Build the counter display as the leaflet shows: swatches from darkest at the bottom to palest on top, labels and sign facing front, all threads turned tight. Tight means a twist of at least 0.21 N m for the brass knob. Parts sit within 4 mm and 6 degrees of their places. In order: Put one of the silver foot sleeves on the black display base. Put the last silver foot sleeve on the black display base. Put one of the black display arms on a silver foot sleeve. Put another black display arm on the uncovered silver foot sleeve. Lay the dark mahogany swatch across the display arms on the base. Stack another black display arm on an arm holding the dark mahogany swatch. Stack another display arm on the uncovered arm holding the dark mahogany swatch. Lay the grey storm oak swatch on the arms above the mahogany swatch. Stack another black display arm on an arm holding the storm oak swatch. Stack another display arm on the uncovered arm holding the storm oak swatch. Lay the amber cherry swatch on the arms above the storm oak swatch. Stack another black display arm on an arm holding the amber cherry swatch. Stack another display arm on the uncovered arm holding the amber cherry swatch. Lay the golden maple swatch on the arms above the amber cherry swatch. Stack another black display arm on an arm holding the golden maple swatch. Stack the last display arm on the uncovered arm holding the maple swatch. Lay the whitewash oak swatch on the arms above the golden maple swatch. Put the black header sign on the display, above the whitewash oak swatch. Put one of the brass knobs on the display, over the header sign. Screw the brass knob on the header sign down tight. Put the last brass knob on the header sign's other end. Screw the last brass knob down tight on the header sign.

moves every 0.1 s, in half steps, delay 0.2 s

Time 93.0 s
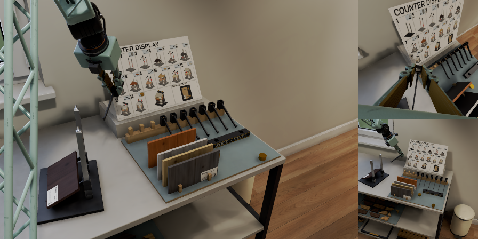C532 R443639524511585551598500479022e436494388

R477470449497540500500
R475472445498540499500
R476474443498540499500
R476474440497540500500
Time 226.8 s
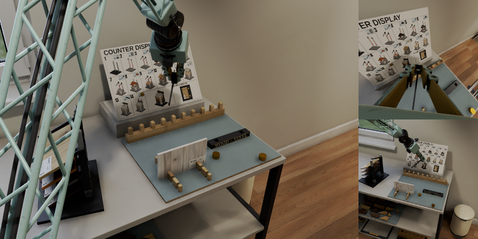C532 R497635545509579561599501485022e464504400

R468490457496516502500
R470490457497516500500
R469488455497516500500
R469488455496518499500
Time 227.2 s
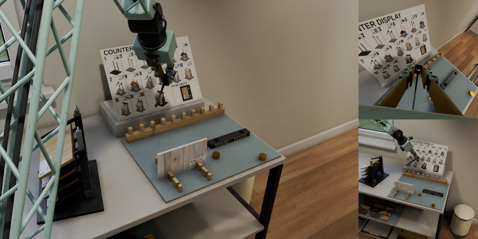C532 R490633536515580559596501473022e457498393

R469488453496520499500
R465488444497522500500
R461488439497524500500
R457486431497526500500
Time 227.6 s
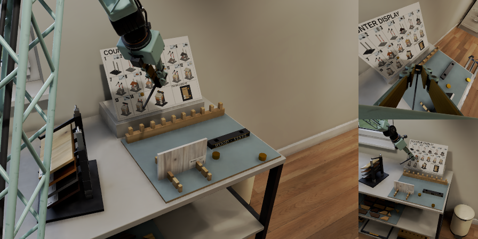C532 R483630526523580556592501461022e450493385

R449484419496530499500
R443482407496534499500
R440480402496536499500
R441482403494534501500
